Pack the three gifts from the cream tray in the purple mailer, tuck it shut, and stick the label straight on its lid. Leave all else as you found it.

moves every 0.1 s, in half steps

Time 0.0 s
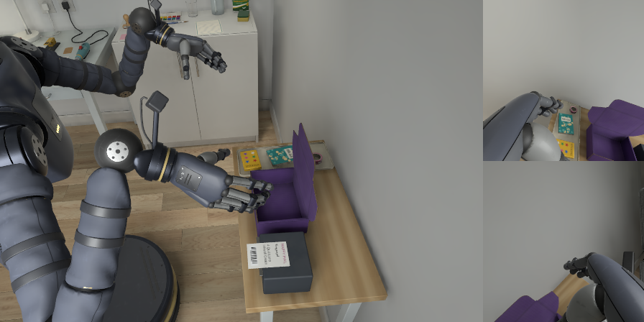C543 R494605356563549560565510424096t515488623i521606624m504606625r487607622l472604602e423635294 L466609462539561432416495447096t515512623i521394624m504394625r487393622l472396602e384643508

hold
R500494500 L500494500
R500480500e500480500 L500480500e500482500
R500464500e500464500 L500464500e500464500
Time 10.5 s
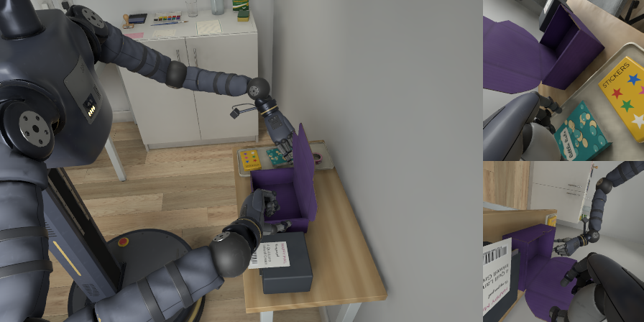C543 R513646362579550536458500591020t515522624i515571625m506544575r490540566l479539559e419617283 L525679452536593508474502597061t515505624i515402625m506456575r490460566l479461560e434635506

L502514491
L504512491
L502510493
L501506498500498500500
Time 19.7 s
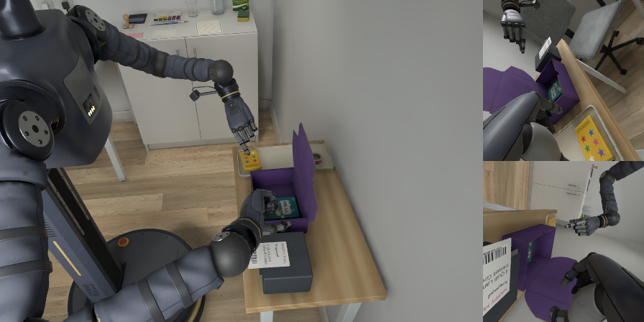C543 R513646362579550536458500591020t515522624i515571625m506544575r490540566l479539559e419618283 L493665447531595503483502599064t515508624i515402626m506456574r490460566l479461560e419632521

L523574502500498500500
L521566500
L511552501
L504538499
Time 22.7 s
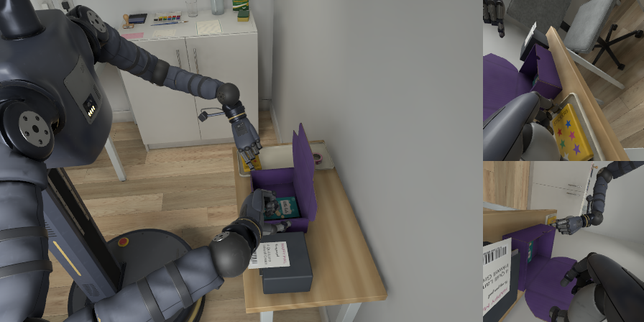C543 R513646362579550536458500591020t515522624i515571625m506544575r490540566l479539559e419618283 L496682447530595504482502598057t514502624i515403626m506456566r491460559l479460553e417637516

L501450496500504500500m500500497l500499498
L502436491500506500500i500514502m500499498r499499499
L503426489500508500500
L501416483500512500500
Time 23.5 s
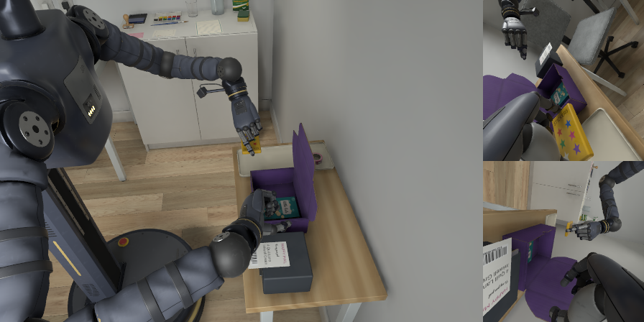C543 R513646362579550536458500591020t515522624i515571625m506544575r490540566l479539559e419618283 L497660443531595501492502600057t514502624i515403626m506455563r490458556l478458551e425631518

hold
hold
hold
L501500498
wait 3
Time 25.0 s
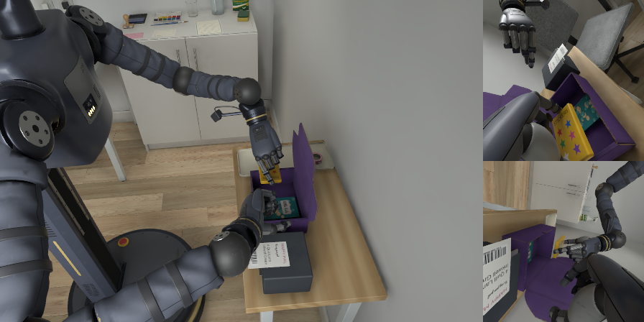C543 R513646362579550536458500591020t515522624i515571625m506544575r490540566l479539559e419617283 L511660410530595501492501600057t514502624i515403626m506455563r490458556l478458551e445633490

L525526427t499485501r500499500
L519540441
L511554464
L506560484
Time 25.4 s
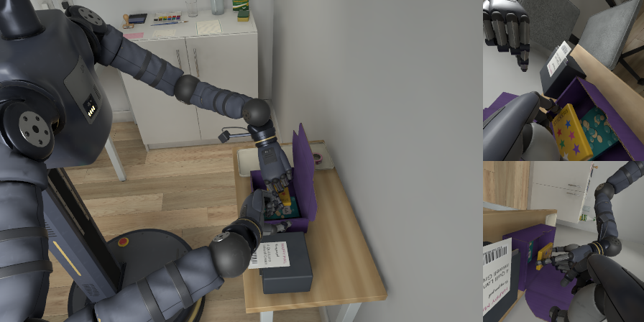C543 R513646362579550536458500591020t515522624i515571625m506544575r490540566l479539559e419617283 L515668397530595501492501600057t513501624i515403626m506455563r490457556l478458551e448634478

L503556495
L502546499
L502534499
L500524500t501486501
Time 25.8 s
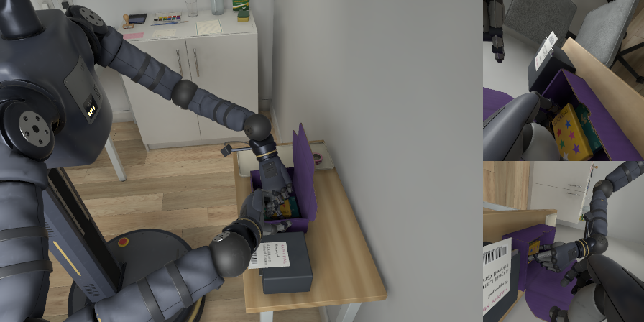C543 R513646362579550536458500591020t515522624i515571625m506544575r490540566l479539559e419618283 L516678397531595501492501600057t513501624i515403626m506455563r490457556l478458551e446637476

L500512500
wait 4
Lt501493501i500507501
Lt500501500i500501500
Lt500501500i500499500
Lt500502500i500497500
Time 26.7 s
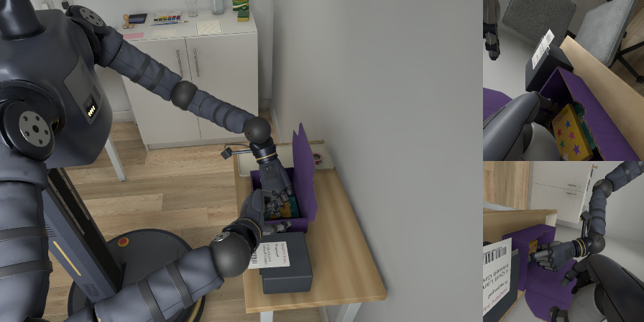C543 R513646362579550536458500591020t515522624i515571625m506544575r490540566l479539559e419618283 L516680397531595501492502600060t513503624i515402626m506455563r490457556l478458551e446637476

Lt500503500i500497499
hold
Li500497499
hold
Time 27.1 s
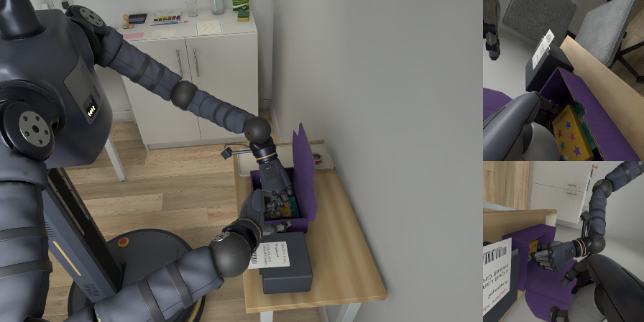C543 R513646362579550536458500591020t515522624i515571625m506544575r490540566l479539559e419618283 L516680397531595501492502600063t513507624i515401626m506455563r490457556l478458551e446637476

Li500495499
Lt500502500i500497499m500501502r500501502l500501501
L496482501t501502500i500499500m500501506r500503503l500501503
L492454502i500499500m500502507r500502506l501502506
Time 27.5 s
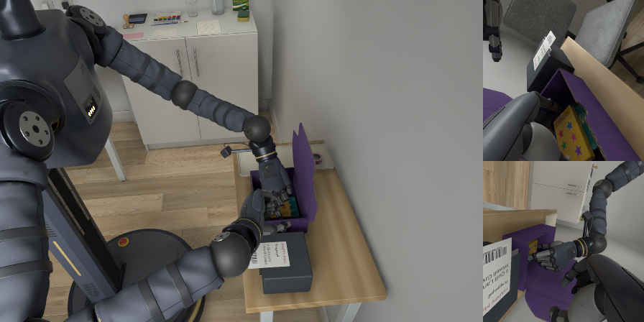C543 R513646362579550536458500591020t515522624i515571625m506544575r490540566l479539559e419618283 L515678397531595501492502600066t514509624i515398625m506456567r490459558l478460553e446637476

L491430513m500501507r500501504
L485420527m500500505r500500503
L483430550500500500500t501501500r500500502l500500502
L484450575499500498500m500499502r500500502
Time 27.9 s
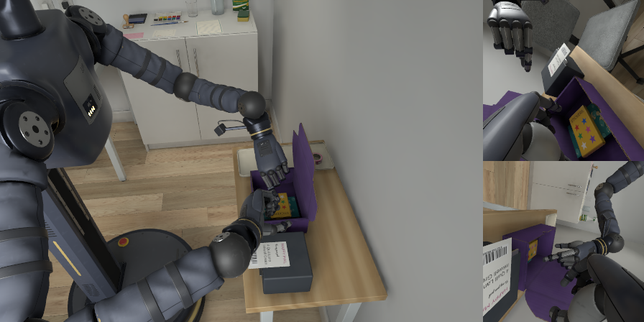C543 R513646362579550536458500591020t515522624i515571625m506544575r490540566l479539559e419618283 L512662405532595501492502600067t515509624i515397625m506457573r490460563l479461557e447634484

L487470595501500496500r500500502l500500502
L488486605500500494500r500500502
L491496608500500494500r500500502
L493502610502498491500l500500501
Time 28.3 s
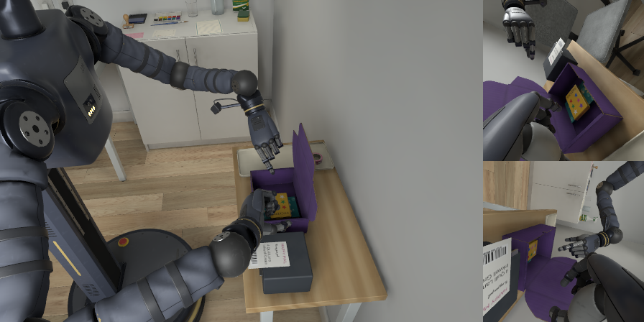C543 R513646362579550536458500591020t515522624i515571625m506544575r490540566l479539559e419618283 L510659427536593501491502600068t515509624i515397625m506456574r490460565l479461559e439633501

L496504605502498491500
L505504598502498493500
L528504584501500496500
L555504564501500496500
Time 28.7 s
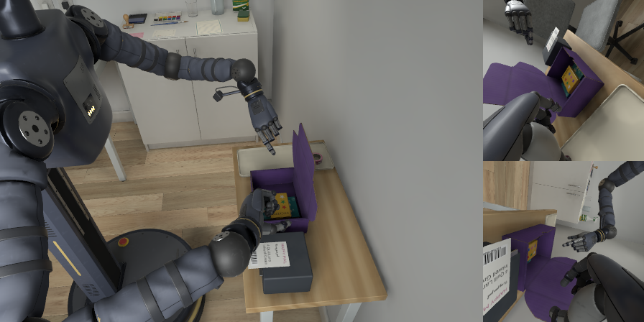C543 R513646362579550536458500591020t515522624i515571625m506544575r490540566l479539559e419618283 L514660446541591502491502600068t515509624i515397625m506456574r490460566l478461560e431631513

L580504542
L598504524
L607504518
L609502517
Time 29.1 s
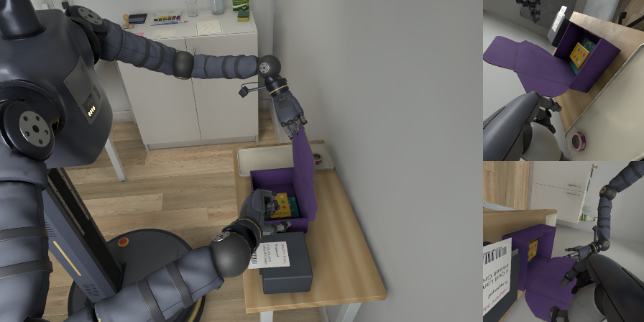C543 R513646362579550536458500591020t515522624i515571625m506544575r490540566l479539559e419618283 L535661452541591502491502600068t515509624i515397625m506456574r490460566l478461560e441626507

L585502514
L541500507
L509500502
hold
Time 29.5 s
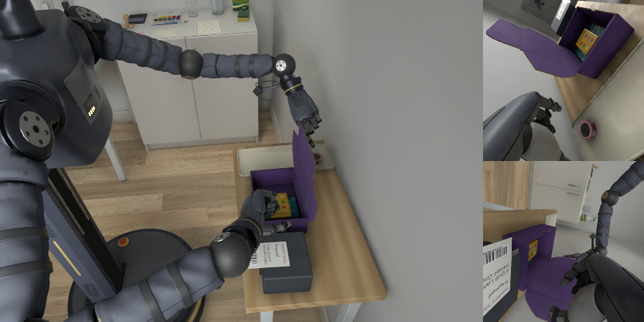C543 R513646362579550536458500591020t515522624i515571625m506544575r490540566l479539559e419618283 L543661454542591502491502600068t515509624i515397625m506456574r490460566l478461560e449622500

hold
hold
L508514498t500495501i500505501
L514528498t500487501i500513501
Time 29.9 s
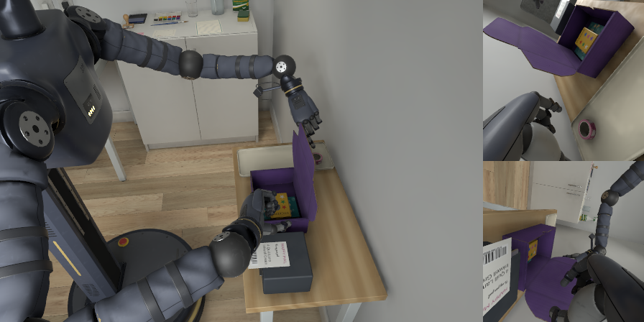C543 R513646362579550536458500591020t515522624i515571625m506544575r490540566l479539559e419618283 L544663453542591503490501600063t515506625i515401626m506456574r490460566l478461560e449623499

L516534498t500488500i500513500
L517532495t500491499i500510499
L517532495t500491499i500503499
L515532496t500495500i500504500
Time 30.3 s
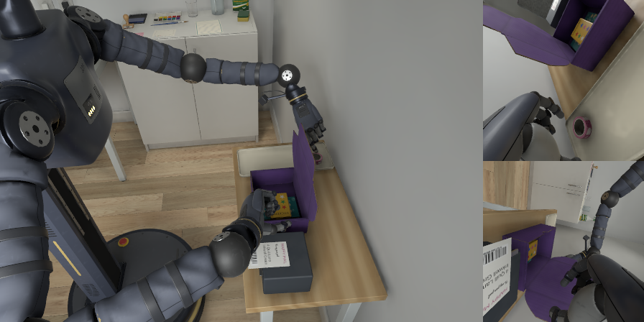C543 R513646362579550536458500591020t515522624i515571625m506544575r490540566l479539559e419618283 L547671453542591503491501600042t515492624i515413625m506456574r490460566l478461560e452623494

L513534496t500497500i500504500
L513532494t500493500i500510500m500500499r500500499l501500499
L511528487t500497500i500503500m500501500r499500500l501500500
L505524482t499500500i500498500m500500501
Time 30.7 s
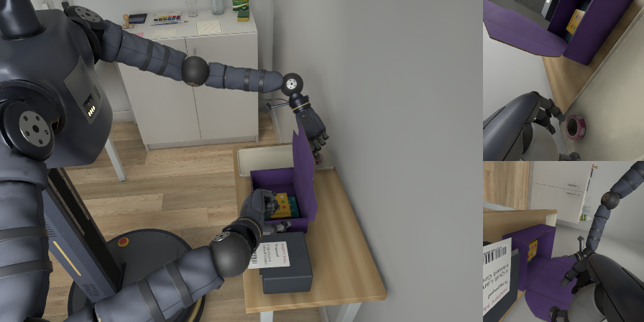C543 R513646362579550536458500591020t515522624i515571625m506544575r490540566l479539559e419618283 L550677451542591502491502600034t515487624i515420625m506457574r490460565l479461559e454623488

L503522481t500502500m500500501r500500501
L500522485t500502500
L500520492
L499518498
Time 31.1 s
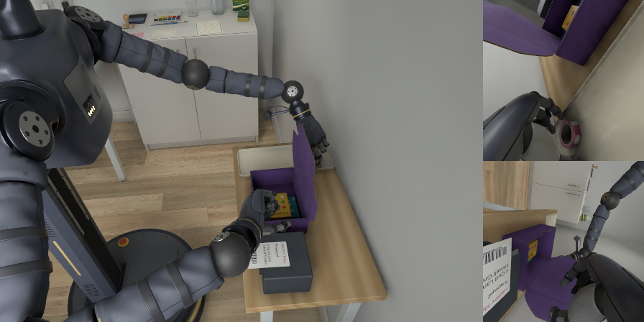C543 R513646362579550536458500591020t515522624i515571625m506544575r490540566l479539559e419618283 L550682448542591503491501600038t515490624i515417625m506456574r490460566l479461560e455623484

L500512500
hold
hold
hold
Lt501494500i500506500
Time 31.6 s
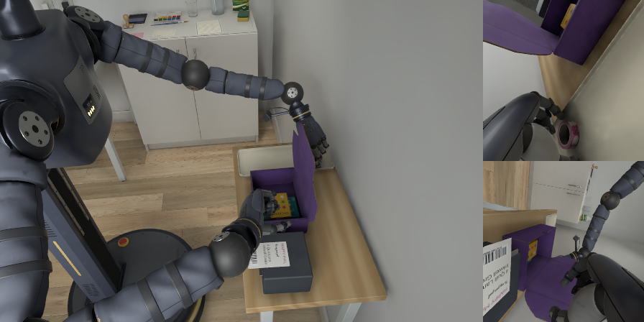C543 R513646362579550536458500591020t515522624i515571625m506544575r490540566l479539559e419618283 L550682448542591503490501600039t514490624i515417625m506456574r490460566l479461560e455623483

hold
hold
Li500505500
Lt502496500i500505500
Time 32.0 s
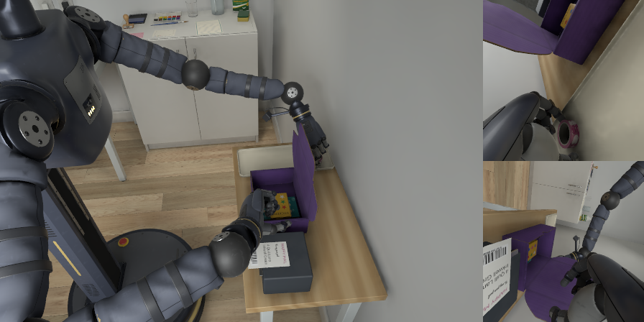C543 R513646362579550536458500591020t515522624i515571625m506544575r490540566l479539559e419618283 L550682448542591503490501600031t514487624i515424625m506456574r490460566l479461560e455623483

hold
Lt501495500i500504500
Li500504500
Lt501495500i500504500
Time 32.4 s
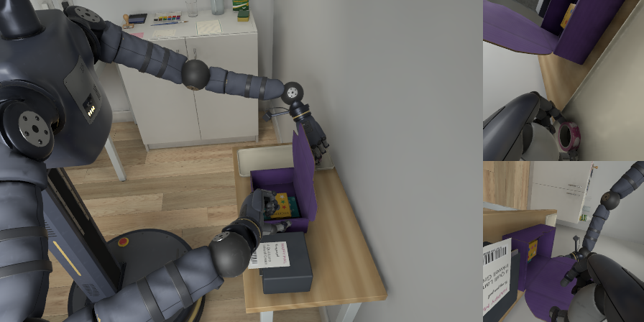C543 R513646362579550536458500591020t515522624i515571625m506544575r490540566l479539559e419618283 L550682448542591503490501600026t514483624i515428625m506456574r490460566l479461560e455623483

Lt502495500i500504500
Li500505500
Lt501498500i500502500
Lt502494499i501506499m500500498r500500498l500500499
Lt502489499i501510498m500500497r500500497l500500497
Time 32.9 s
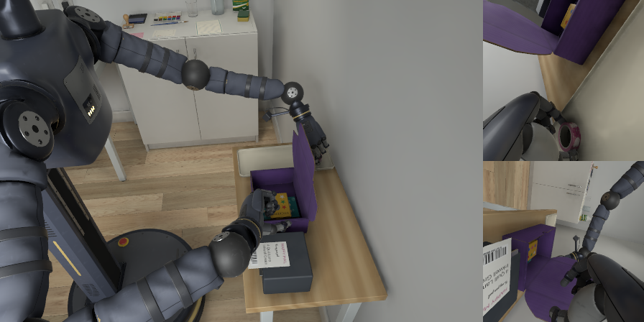C543 R513646362579550536458500591020t515522624i515571625m506544575r490540566l479539559e419618283 L550682448542591503491501600024t514482624i515429626m506456574r490460566l479461559e455623483

Lt502488498i502511497m500500497r500500497
Lt502487498i502512497m500500497r500500497l501500497
Lm500500497r500500497
Li501511498m500500497r500500497l501499498
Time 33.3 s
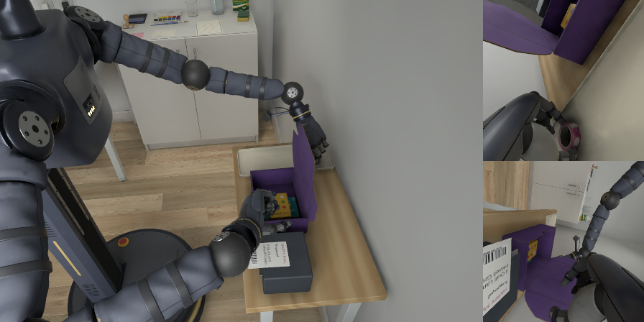C543 R513646362579550536458500591020t515522624i515571625m506544575r490540566l479539559e419618283 L550682448542591503490501600022t514481624i516431625m506456569r490460561l479461555e455623483

Lm500500497r500500497l500500498
L498496507
L496480516m500500497r500499497l500500498
L486466518t501490499i501509498m500500497l500499498
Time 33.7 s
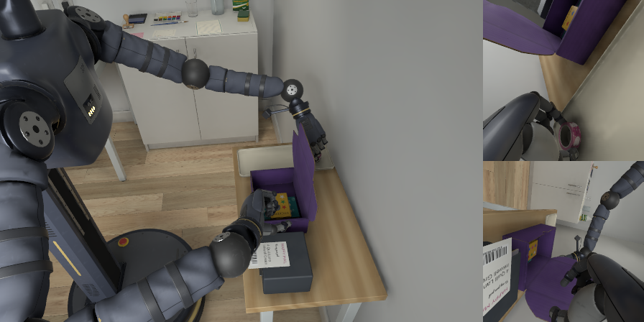C543 R513646362579550536458500591020t515522624i515571625m506544575r490540566l479539559e419618283 L550679450542591503491501600022t515480624i515431625m506456566r490459558l479460553e454624485

L469464517t500494500i500506499
L444468509t500495499i500505499m500499499r499498500l500499500
L425470500t500494499m500499501r499499501
L412474496l500500501
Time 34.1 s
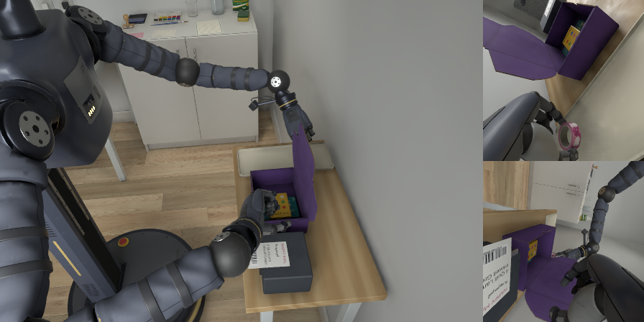C543 R513646362579550536458500591020t515522624i515571625m506544575r490540566l479539559e419618283 L537673451542591503490501600023t514481624i515430625m506455565r490458558l478459553e445629498

L405476493498502501500t500492499i501507499m500500501
L407472487t500491499i501509498r500500499
L413468479t500490499i501510498m500500499r500499499l500499499
L424462465500502500500t501489498i502511497m500500498r500499498
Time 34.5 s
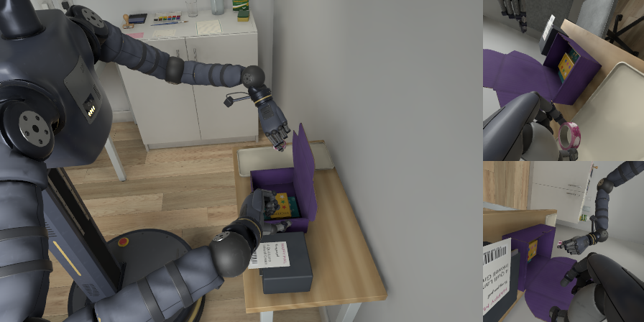C543 R513646362579550536458500591020t515522624i515571625m506544575r490540566l479539559e419618283 L518667448542591502491502600022t514480624i515430625m506455565r490458557l478459552e432633510

R500500500 L435456452t501488498i502512497l500499498
L455460457
L480480479t500492499i501508499
Lt500495499i500505499l501500501
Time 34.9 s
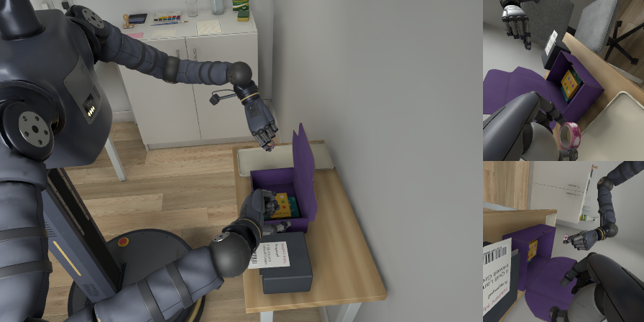C543 R513646362579550536458500591020t515522624i515571625m506544575r490540566l479539559e419618283 L510660441542591502492501600022t514480624i515431626m506456563r490457556l478458551e430633512

L502500499m500500502r500501502l501501502
hold
L502500477m500500502r500501502
L505500436
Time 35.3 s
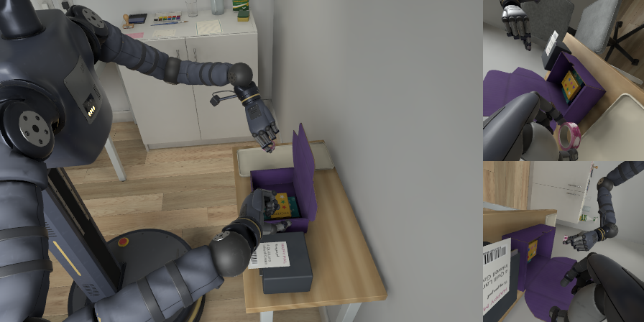C543 R513646362579550536458500591020t515522624i515571625m506544575r490540566l479539559e419618283 L510660438542591502492502600023t514481624i515430625m506456565r490458559l478459553e431633511

L509498404
L510498395
L510498395
L509498398
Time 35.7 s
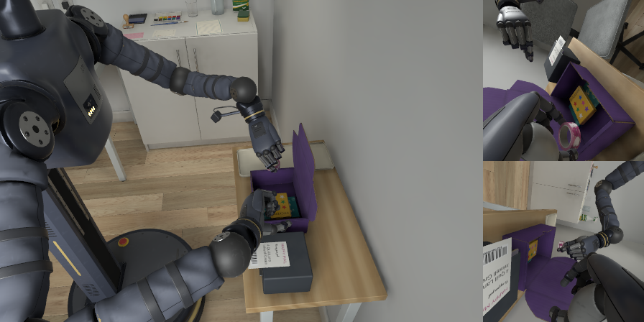C543 R513646362579550536458500591020t515522624i515571625m506544575r490540566l479539559e419618283 L513660416542591502492501600023t514481624i515430625m506456566r490458559l478459553e440635496

L508506402t500493499i501506499m500500501l500500501
L508516410t500492499i501507499
L509532429t500493499i501506499
L509548452t500492499i501508499l501500500
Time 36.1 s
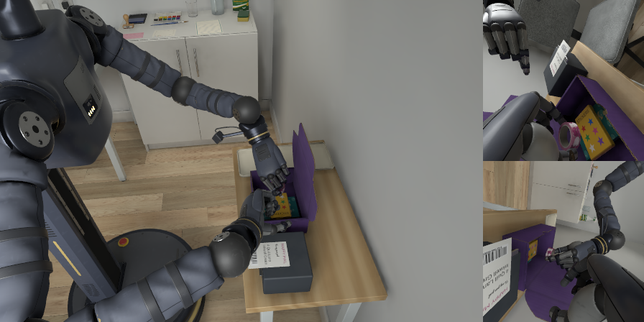C543 R513646362579550536458500591020t515522624i515571625m506544575r490540566l479539559e419618283 L515665398542591502492501600023t514481624i515430625m506456566r490458559l478459554e445636481

L507556473i501509498m500500499r500499499l501500499
L505550488t500490499i501510498m500500498r500499498l500499498
L503540497t500491499i501509498m500500497
L502530499t501494499i501505499m500500499
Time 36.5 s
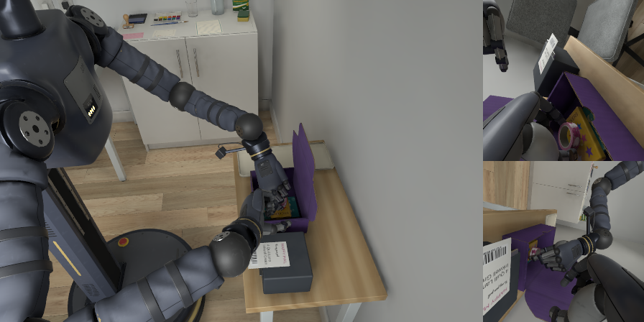C543 R513646362579550536458500591020t515522624i515571625m506544575r490540566l479539559e419618283 L516675396542591502492501600022t513481624i515431625m506456564r490458557l478458552e444639477

L500520500m500500501r500500501l501501501
Lm500500502
Lt500495499m500500502
L499500502
hold
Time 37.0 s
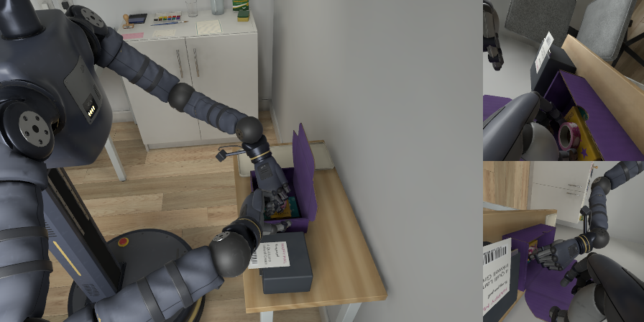C543 R513646362579550536458500591020t515522624i515571625m506544575r490540566l479539559e419618283 L516677396542591502492502600023t513481624i515430625m506456566r490458558l479459553e443640477

Lt500497500i500503500
Lt500499500i500501500
Lt500501500i500499500
Lt500503500i500497500
Lt500504500i500496500
Lt500507500i500490500m500500502r500501502l500500502
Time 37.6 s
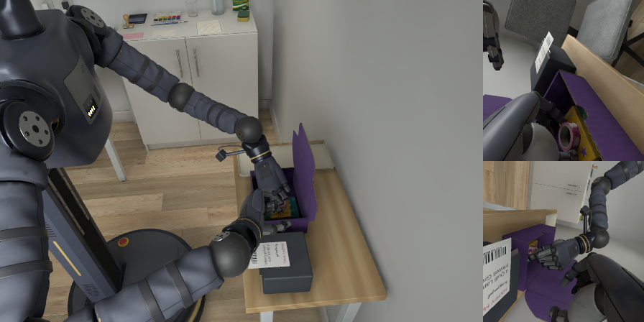C543 R513646362579550536458500591020t515522624i515571625m506544575r490540566l479539559e419618283 L516677396542591502492502600027t513484624i515427626m506456566r490458558l479459553e443640477

Lt501504500i500489499m500501504r500502503
Lm500501505r500502504
Li500498500m500500505r500502503l500500502
Lt502500500i500501500r500501503
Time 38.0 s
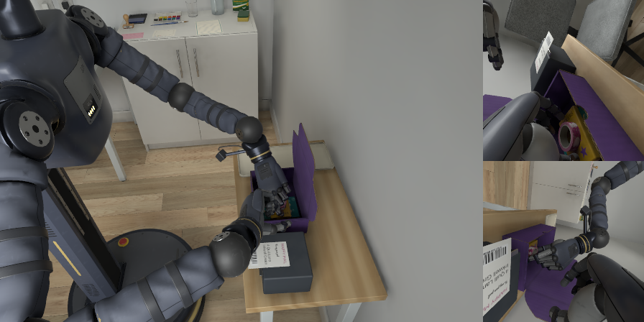C543 R513646362579550536458500591020t515522624i515571625m506544575r490540566l479539559e419618283 L516677396542591502492502600036t514488624i515417625m506457572r490460562l478460555e443640477

L498484501m500500502l500500502
R502504501 L492458502r500500502
R503506503 L485436513m500500501l500500502
R503506503 L478428527r500499501
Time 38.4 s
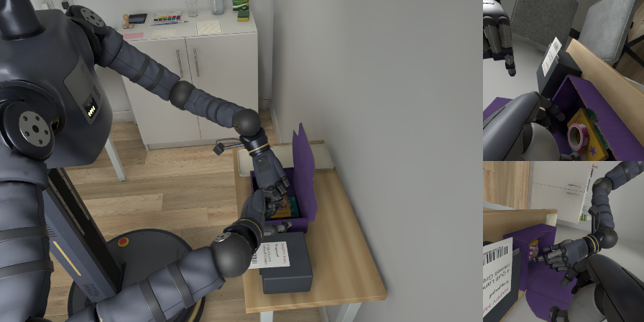C543 R513647362579550536458500591020t515522624i515571625m506544575r490540566l479539559e420618284 L514669397542591502492502600035t515488624i515418625m506457574r490461565l478460558e444638479

R503506503 L474432541499502498500r500499501l501501502
R504506505 L475442553500504492500
R504506505 L481460557498508486500
R503506503 L488476555498512480500
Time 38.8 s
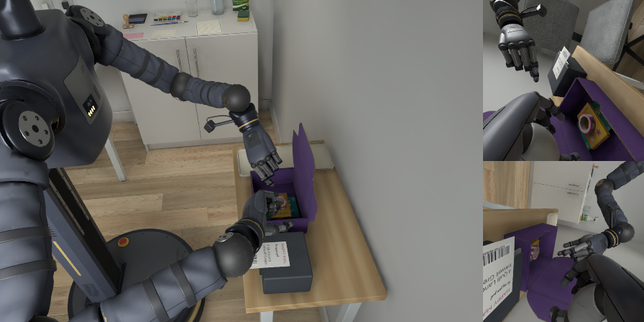C543 R514648363579550536458500591020t515522624i515571625m506544575r490540566l479539559e420619285 L509657407548588500495503600036t515488624i515418625m506456574r490460566l479460559e441637491

R503506503 L494486554499514473500
R503506503 L498492552498516471500
R503506503 L500494552498518469500
R503506503 L500496552498518469500
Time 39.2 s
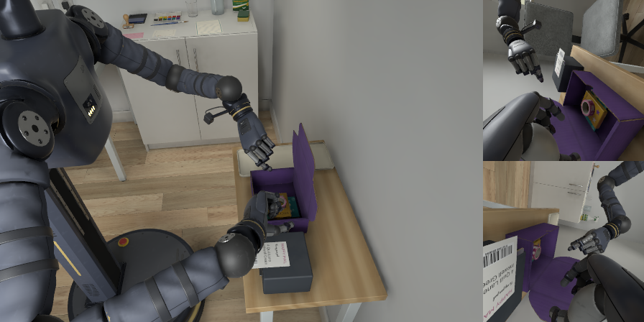C543 R515650363579550536458500591020t515522624i515571625m506544575r490540566l479539559e421621286 L509654418564576492507504600036t515488624i515418625m506456574r490460566l479460559e434636504

R503506503 L500496552499516467500
R503506503 L500496552497516468500
R502506501 L499496550498518469500
R502506501 L500496552498518469500
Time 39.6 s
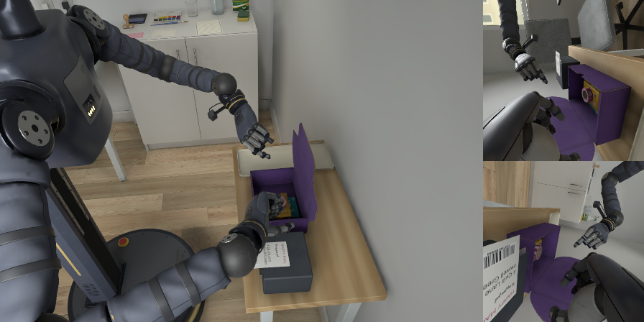C543 R516651364579550536458500591020t515522624i515571625m506544575r490540566l479539559e422622286 L510652428579559482521502598036t515488624i515418625m506456574r490460566l479460559e425633517

R502504501 L501496541499512475500
R501502502 L502498522
hold
L501500498500500500500
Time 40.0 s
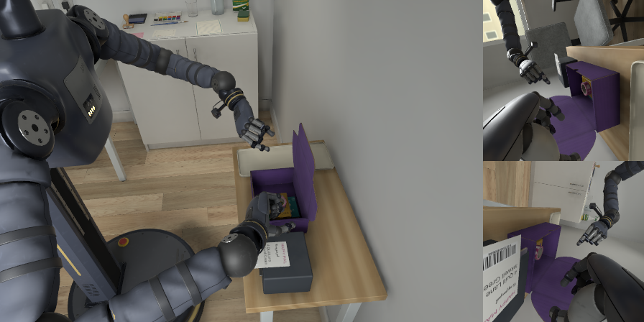C543 R516652364579550536458500591020t515522624i515571625m506544575r490540566l479539559e422622287 L510651434584550478526500597036t515488624i515418625m506456574r490460566l479460559e421630522

L499500498
hold
hold
R515500502 L515500500t500496500i500504500
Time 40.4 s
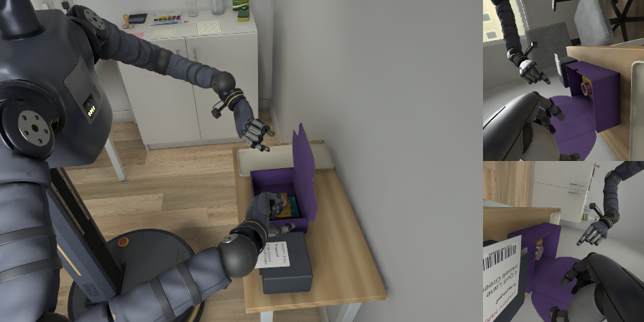C543 R516652364579550536458500591020t515522624i515571625m506544575r490540566l479539559e422622287 L510651434584550478526500597036t515488624i515418625m506456574r490460566l479460559e421630522

R530500504 L532500502t500494500i500507500
R539500506 L540500501500502500500t500495500i501505500m500500499r500500499
R539500506 L540500501t500498500i500502500m499500500r499500500
R537498504 L537500500t500497500i500504500m500500501r500500501
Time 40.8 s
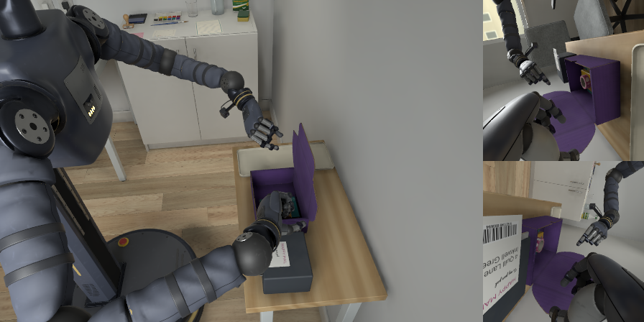C543 R523652365579550536458500591020t515522624i515571625m506544575r490540566l479539559e427625291 L517652434583550477527500596027t516483624i516424625m506456574r490460566l479460559e426629519

R537498504 L535500500t499497500m500500501r500500501
R534500503500496500500 L534500503500504500500t500496500i500504500
R532500503500490500500 L532500503500510500500t500499500i500501500
R528500503500482500500 L528500503500518500500t500494499i500505499m500500498r500500498l500500499
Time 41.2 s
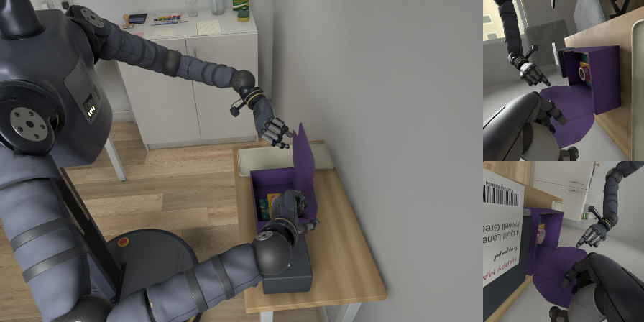C543 R530652366577550539455500589020t515522624i515571625m506544575r490540566l479539559e434627296 L525652434583550474530500595022t515479624i515428625m506456575r490460566l479461560e431629516

R522500504500474500500 L523500500500526500500t500499500i500501500m500500499r500500499l500501500
R515500508500470500500e545492529 L517498493500530500500t500495500i500504500m500500499r500500499l500500499
R510500514500472500500 L513498486500528500500t500500501i500499500m500500501r500500501l500500501
R505498511500484500500 L507498490500518500500t500501500i500499500
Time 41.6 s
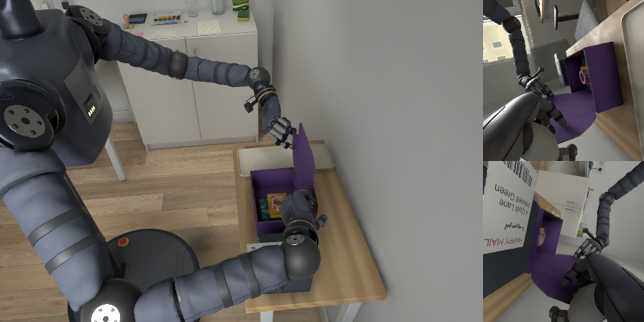C543 R534652369568550554438500579020t515522624i515571625m506544575r490540566l479539559e443626303 L528652432576550458548500588017t515476624i516431625m506457573r490460565l479461559e437628510

hold
L498500501
hold
hold
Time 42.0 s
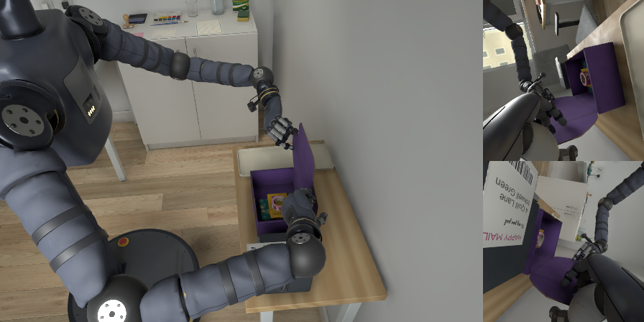C543 R534651369567550555436499577020t515522624i515571625m506544575r490540566l479539559e444626303 L529651432574550456551500586020t515478624i516429625m506457574r490460566l478461560e438628509

hold
R498500509500502500500 L498500492500496500500
R496500516500508500500 L498500484500490500500
R492500515498520501500 L495500483500480500500
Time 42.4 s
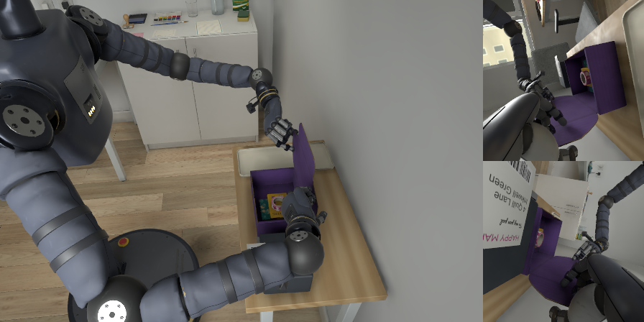C543 R533652371568550554438499579020t515522624i515571625m506544575r490540566l479539559e443626303 L529652430576550458548500588020t515478624i516429625m506457574r490460566l478461560e437629509

R491500511498530501500 L492500488502470499500
R490500509499534498500 L489500491502464499500
R490500507499536498500 L490498493499462498500
R490500507500538500500 L489498491498464499500t500497500i500502500l500500499
